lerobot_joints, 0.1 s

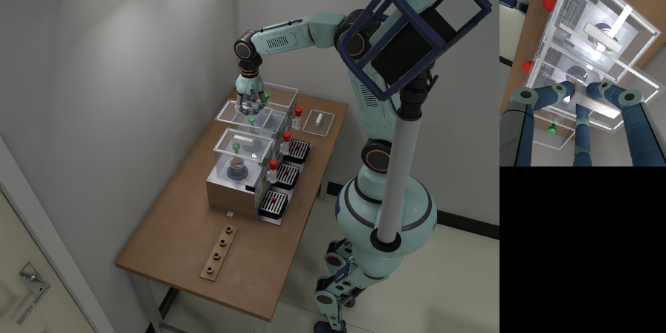R joints 9 12 100 1 63 -9, 456 -65 1132, 1 0 -100, 100 1 1, 18, tips 0 -21 145, 13 7 146, -14 8 146. Torso joints 308. Base. Camera 21 1034 2078, 26 -64 -72, -94 -35 -2
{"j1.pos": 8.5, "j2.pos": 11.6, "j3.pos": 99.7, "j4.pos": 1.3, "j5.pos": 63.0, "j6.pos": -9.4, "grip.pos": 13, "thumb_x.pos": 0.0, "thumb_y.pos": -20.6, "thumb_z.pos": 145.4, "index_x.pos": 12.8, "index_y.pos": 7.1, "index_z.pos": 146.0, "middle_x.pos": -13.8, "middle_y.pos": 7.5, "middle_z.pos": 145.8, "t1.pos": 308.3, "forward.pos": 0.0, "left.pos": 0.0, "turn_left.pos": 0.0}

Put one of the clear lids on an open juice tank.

{"j1.pos": 14.7, "j2.pos": 12.4, "j3.pos": 101.3, "j4.pos": 1.5, "j5.pos": 60.8, "j6.pos": -15.7, "grip.pos": 2, "thumb_x.pos": 0.0, "thumb_y.pos": -11.8, "thumb_z.pos": 141.9, "index_x.pos": -3.5, "index_y.pos": -0.5, "index_z.pos": 136.6, "middle_x.pos": 2.2, "middle_y.pos": 1.5, "middle_z.pos": 136.8, "t1.pos": 308.3, "forward.pos": 0.0, "left.pos": -0.1, "turn_left.pos": 0.0}
